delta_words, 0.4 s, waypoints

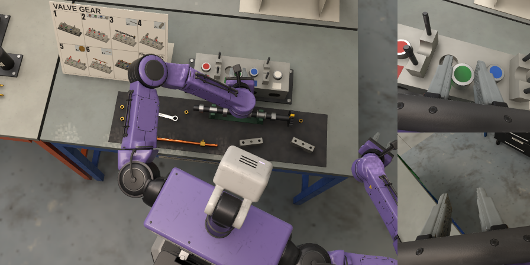R 640 1333 402, 55 57 61, 75 0 -67, 39. L 144 1312 655, 1 57 82, 100 0 -1, 33. Base. Camera 1448, 0 95 31, 100 0 0

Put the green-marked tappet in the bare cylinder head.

R right 0 L left 24 down 13 away 35 ccw 1 close 33
